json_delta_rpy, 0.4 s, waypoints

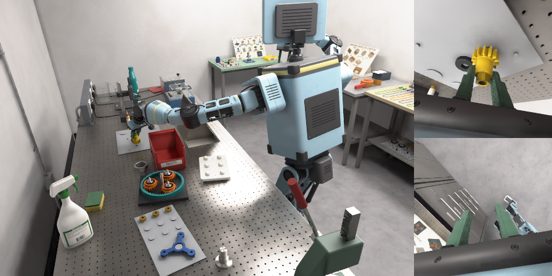R 367 -250 365, 19 -1 -98, -69 -72 -12, 41. L 554 713 75, 46 15 -88, -32 95 -1, 27. Base. Camera -991 1171 833, 76 -46 -46, -54 -84 -5

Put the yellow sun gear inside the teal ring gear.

{"right": {"position": {"x": -0.3, "y": -0.2, "z": 0.0}}, "left": {"position": {"x": -7.1, "y": -108.0, "z": 113.2}, "rotation": {"roll": 0.2, "pitch": 0.0, "yaw": -14.5}, "grip": 0.16}, "base": {"forward": -0.1, "left": 0.0, "turn_left": 0.0}}
